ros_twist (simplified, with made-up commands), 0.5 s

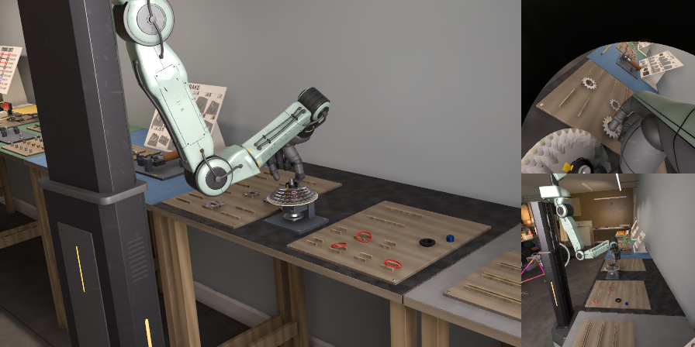R 497 -29 106, 1 -2 -100, 20 98 -1, 43, tips 18 13 140, 19 98 144, 8 53 90, -13 48 80. Base. Camera -893 -1220 691, 70 65 -29, 66 -75 -8

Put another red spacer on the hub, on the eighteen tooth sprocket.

twist: {linear: {x: 0.000, y: 0.001, z: 0.081}, angular: {x: 0.00, y: 0.00, z: 0.00}}
gripper: {position: 0.046}
thumb: {thumb_x: 0.000, thumb_y: 0.025, thumb_z: 0.002}
index: {index_x: 0.000, index_y: 0.000, index_z: 0.000}
middle: {middle_x: 0.000, middle_y: 0.000, middle_z: 0.000}
ring: {ring_x: 0.000, ring_y: 0.000, ring_z: 0.000}
cmd_vel: {linear: {x: 0.000, y: 0.000}, angular: {z: -0.002}}
